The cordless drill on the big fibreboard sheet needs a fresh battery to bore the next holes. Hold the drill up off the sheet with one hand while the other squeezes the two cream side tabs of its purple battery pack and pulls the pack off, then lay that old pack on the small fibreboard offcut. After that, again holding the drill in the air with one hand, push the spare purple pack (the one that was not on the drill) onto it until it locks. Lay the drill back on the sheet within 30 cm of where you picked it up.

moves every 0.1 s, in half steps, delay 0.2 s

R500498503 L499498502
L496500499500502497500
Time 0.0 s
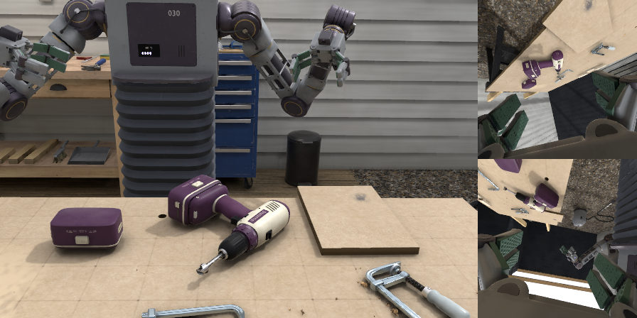C521 R398544498592539501502493600112e324581575 L553553529463558427589499454112e558592639

R502498501497500500500 L491504492501504493500
R507498501493498502500 L483510483502510483500
R513498500490498502500 L474518475502516476500
R515500497489498501500 L468522467504520471500
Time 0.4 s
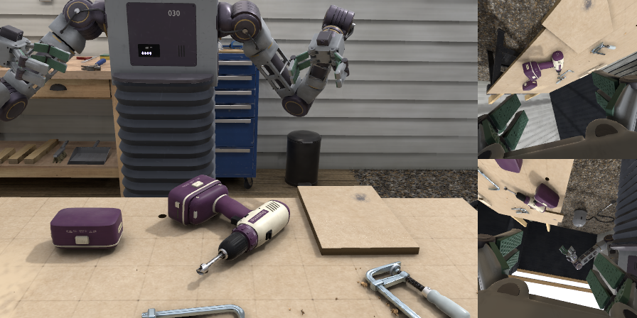C521 R398544498592539501502494600112e324581575 L552554527464560429588496452112e559591639

R515500497489498501500 L465524462505520470500
R517500499487498502500 L465526462505522470500
R516498500487498502500 L463526463505524470500
R516498500489498504500 L463524463505526470500
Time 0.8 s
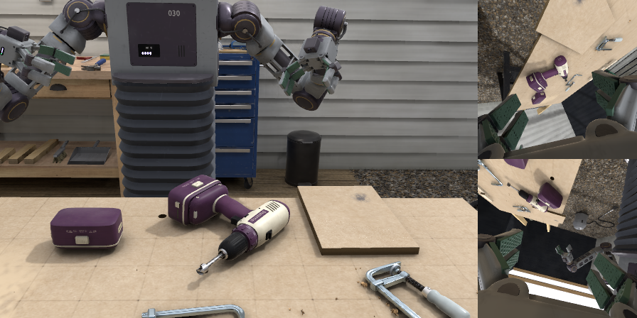C521 R402545497592540499500502600112e325582574 L545560519468570436577480440112e569585635

R517500499489498504500 L462524462504526471500
R515500497487498502500 L462524462505526473500
R514500499487498502500 L463522463505526473500e555414445
R513500500490498502500 L468520467504524477500e547410448
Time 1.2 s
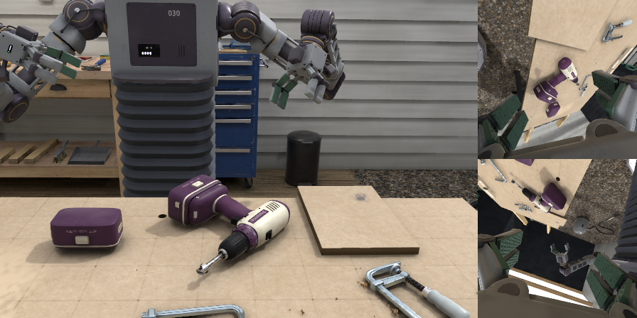C521 R406546496590543497498511599112e326582573 L537566510472579445558468425112e580573626

R510498501492498501500 L474516475504520483500
R510496501493498502500 L476512479503518487500
R509498502493498502500 L479510482503516487500
R506498500494500500500 L482508484503514490500e516442463
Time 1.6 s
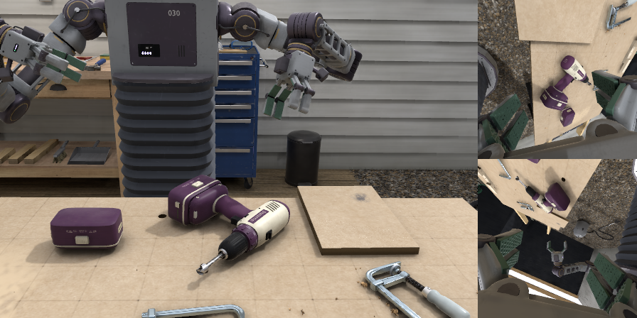C521 R408546495590543496496518598112e327582572 L531571503477585453540464416112e590555615

R503500500497500500500 L486506488502512491500e505476467
R504498501497498500500 L488504490501510493500e496508470
R504498501496498502500 L489504491501508493500e489526467
R503498503496500502500 L488504490502508494500e485538466
